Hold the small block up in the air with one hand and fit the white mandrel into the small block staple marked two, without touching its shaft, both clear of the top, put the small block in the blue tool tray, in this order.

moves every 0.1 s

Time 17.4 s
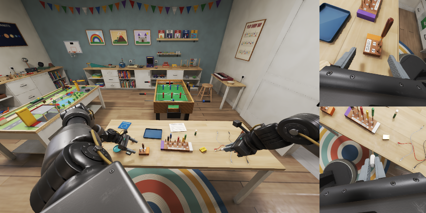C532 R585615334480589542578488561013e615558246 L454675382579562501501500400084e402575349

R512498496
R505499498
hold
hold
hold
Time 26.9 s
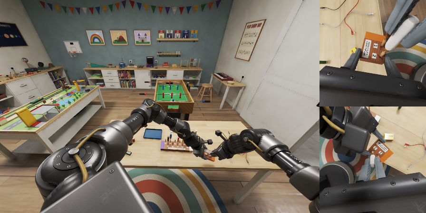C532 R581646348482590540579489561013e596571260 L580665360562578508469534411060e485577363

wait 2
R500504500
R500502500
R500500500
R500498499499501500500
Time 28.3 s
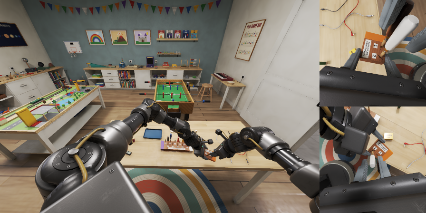C532 R581644348483591539579489560028e596570261 L581664359563578507468534411060e485576364

hold
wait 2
R500498498
R501494497
R503486494 L500500500
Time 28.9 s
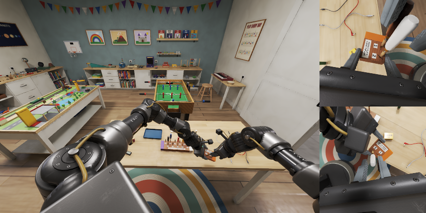C532 R581642347483591539579489560028e597569260 L581664359563578507468534411060e485576364

R505480491 L500498500
R506471486 L500491500
R507463483 L500481499
R508457481e523478485 L499467500
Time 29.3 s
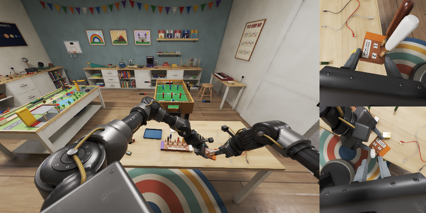C532 R583630342483591539579489560028e604564256 L581659359563578507469534411060e484574364

R508456481 L497457501500498500500
R507460482 L489455507499494501500
R506468485e514474488 L479460514498489502500
R504478490e510477491 L466472524497482502500
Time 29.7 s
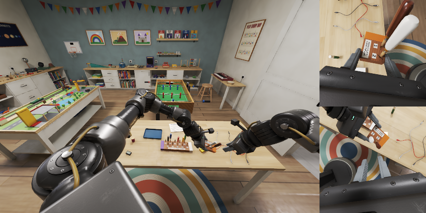C532 R586615336483590539579489560028e611556250 L575642363561579512477532408060e478563367

R502488494e506482494 L455485532496475501500
R500495498 L446496538495470501500
L441504540496468500500
L438506542497466499500e460498502
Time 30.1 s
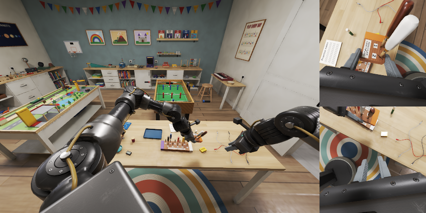C532 R587613335483591539579489560028e613552249 L555641377552580530514527405060e464560369

L436507543498465497500e459498501
L437505543499466495500e459498499
L436506542500466494500
L437505542501466493500
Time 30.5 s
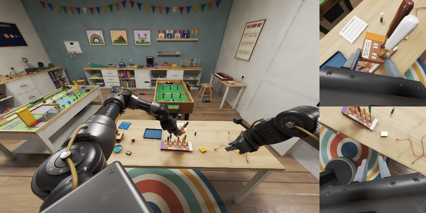C532 R587613335483591539579489560028e613552249 L531642394539578550556523420060e449561369

L437505542502467492500
L437504542503467490500
L436505542504468489500
L437505541505468488500e467504491
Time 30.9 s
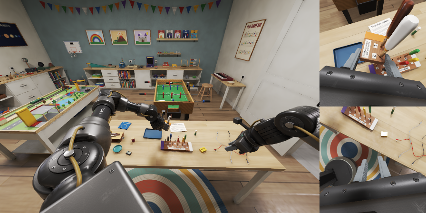C532 R587613335483591539579489560028e613552249 L507644410524571566587515452060e434564367

L438506540506470487500e471502490
L446514534507474488500
L456524528507479490500
L469537520505485493500
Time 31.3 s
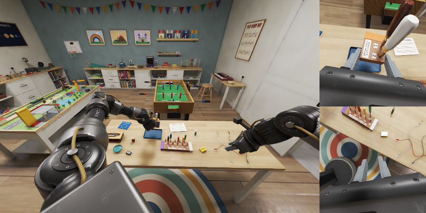C532 R587613335483591539579489560028e613552249 L488650423510563577599503485060e426566364

L481548513503491495500
L491555505
L498557501
L501549499e525524502
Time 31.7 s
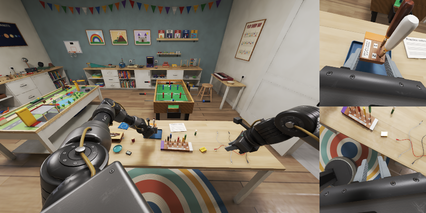C532 R587613335483591539579489560028e613552249 L484670426507562578600500490060e431576364

L502539498
L502526498
L501517498
L501508499
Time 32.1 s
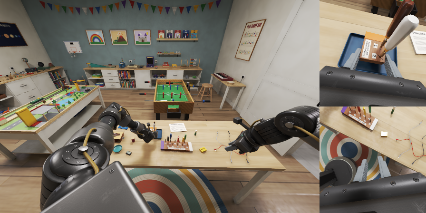C532 R587613335483591539579489560028e613552249 L484679425508562578599501490060e438583364

hold
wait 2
L501500500501500500500
L500501500
L500504499
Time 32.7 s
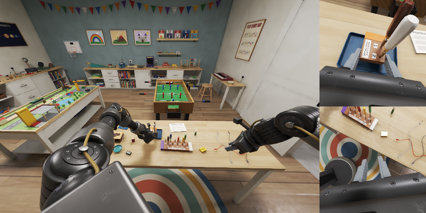C532 R587613335483591539579489560028e613552249 L484679425508561579599501490060e439583364

L499508498
L500512497500500499500
L499514496
L499513497500500499500
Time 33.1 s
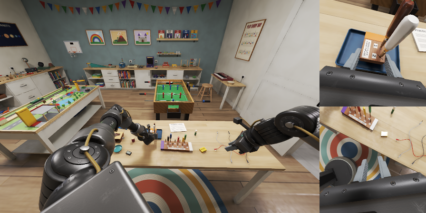C532 R587613335483591539579489560028e613552249 L484683424508561579599500490060e440586363

L500510499
L500507499
L500504500
hold
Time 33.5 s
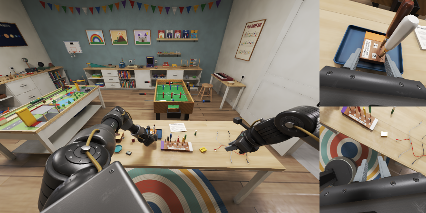C532 R587613335483591539579489560028e613552249 L484686424508561579599500490060e441588363

hold
hold
L500502500500500500518
hold
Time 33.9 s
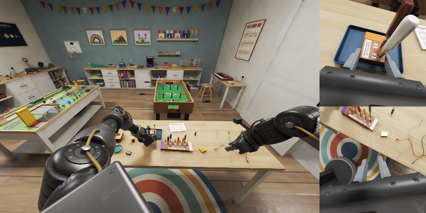C532 R587613335483591539579489560028e613552249 L484686424508561579599500490068e441588363

hold
hold
hold
L500497498
L500492495
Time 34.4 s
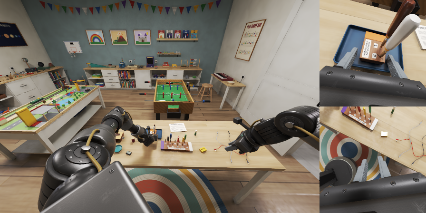C532 R587613335483591539579489560028e613552249 L484686424508561579599500490078e441588363

L499482490
L498473485
L498463480
L498456476
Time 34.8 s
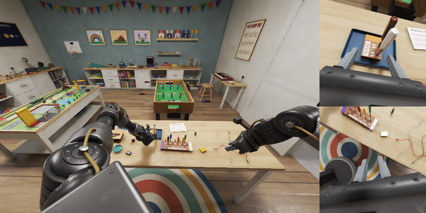C532 R587613335483591539579489560028e613552249 L483676419508561579599500490078e434581363

L498453475
L498456476
L498466482
L499477488e486486497
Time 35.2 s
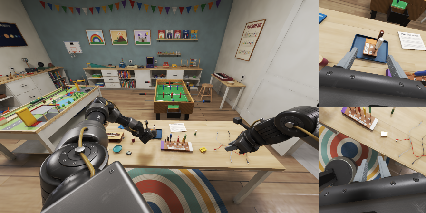C532 R587613335483591539579489560028e613552249 L482659410509561579599500490078e423572362

L499489494e494491499
hold
L500501500
hold
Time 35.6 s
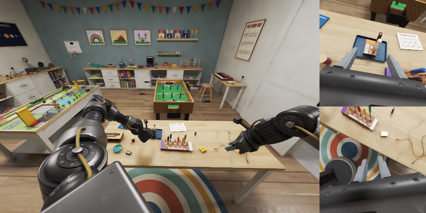C532 R587613335483591539579489560028e613552249 L482656408508561579599500490078e421570362

hold
hold
hold
hold
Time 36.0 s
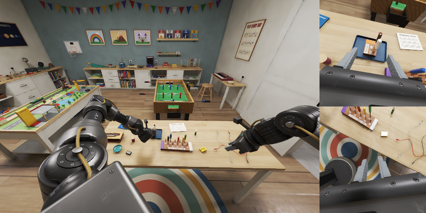C532 R587613335483591539579489560028e613552249 L482656408508561579599500490078e422570362

hold
hold
hold
hold
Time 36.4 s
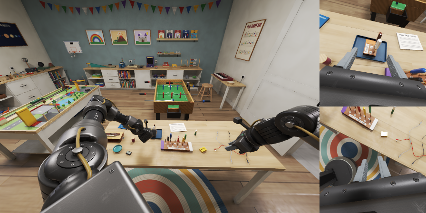C532 R587613335483591539579489560028e613552249 L482656408508561579599500490078e422570362

done
